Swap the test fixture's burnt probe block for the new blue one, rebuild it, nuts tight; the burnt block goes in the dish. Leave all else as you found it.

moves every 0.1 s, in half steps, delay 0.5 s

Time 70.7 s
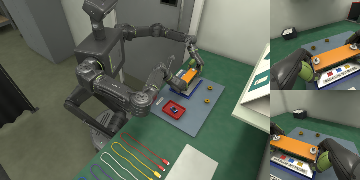C546 R562685433531588537577500436030t514515624i514575626m506545563r490543556l478542551e496635363 L588685465471589464423500564030t515485624i515424626m506455562r490457556l478458550e532650554

R532432479488478502500r500500502l501499504 L516434474510510489500r500500502
R543460472483472503500r500500502l501500502 L524460465512512488500r500500502
R545484471483470505500r500500502 L526482462512512488500t500499500r500500502
R547494473481468505500r500500502l500500501 L526494462512512486500l500499501
R547496473481468503500 L526496464513512484500r500501501
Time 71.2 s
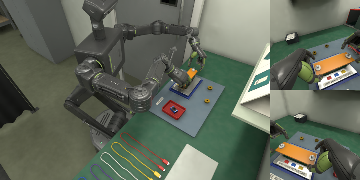C546 R563669433529589536578500438040t515509624i515585626m506543573r490541562l478539556e496627362 L588669465471589464423501564041t515491624i515415626m506456572r490459563l479461556e533645553

R545496473481468503500 L524496463512512486500
R543496472481468503500 L524496463512512486500
R545496473481468503500 L524498463512512486500
R545498473481468503500 L524498463512512486500
R545498475481468503500 L524498463513512484500
